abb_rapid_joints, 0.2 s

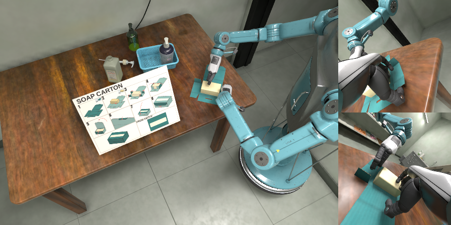R joints 54 21 -44 75 82 -67 -58, 542 -53 37, 3 20 -98, 9 97 21, 37, tips 15 11 113, 15 82 113, 6 44 74. L joints 41 26 -48 98 70 -60 -42, 450 19 13, 3 -21 -98, -12 97 -21, 38, tips 15 -10 113, 15 -83 114, 6 -43 74. Torso joints 242. Base. Camera 483 803 1083, 17 -49 -86, -95 -32 -1
T_ROB_R: MoveAbsJ [53.8,21.0,-44.2,74.7,81.9,-67.4,-58.0], vmax, fine, tool0;
T_ROB_R: g_MoveTo 36.9;
T_ROB_R: Set_thumb [15.4,11.0,112.6];
T_ROB_R: Set_index [15.0,82.3,113.1];
T_ROB_R: Set_middle [6.1,43.5,74.0];
T_ROB_L: MoveAbsJ [41.0,26.0,-48.1,97.8,70.0,-60.0,-41.6], vmax, fine, tool0;
T_ROB_L: g_MoveTo 37.5;
T_ROB_L: Set_thumb [14.8,-10.5,112.7];
T_ROB_L: Set_index [14.9,-82.6,113.6];
T_ROB_L: Set_middle [6.2,-43.4,74.3];
Set_torso [242.2];
Set_base [0.0,0.0,0.0];

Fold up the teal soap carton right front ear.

T_ROB_R: MoveAbsJ [53.8,20.5,-45.2,73.6,80.6,-67.4,-58.0], vmax, fine, tool0;
T_ROB_R: g_MoveTo 37.5;
T_ROB_R: Set_thumb [14.7,11.5,112.9];
T_ROB_R: Set_index [15.4,82.3,115.5];
T_ROB_R: Set_middle [6.1,43.5,74.1];
T_ROB_L: MoveAbsJ [41.8,25.2,-48.3,98.0,69.5,-60.5,-40.3], vmax, fine, tool0;
T_ROB_L: g_MoveTo 36.9;
T_ROB_L: Set_thumb [14.8,-11.4,112.3];
T_ROB_L: Set_index [15.2,-83.2,113.7];
T_ROB_L: Set_middle [6.2,-43.4,74.9];
Set_base [0.0,0.1,0.0];
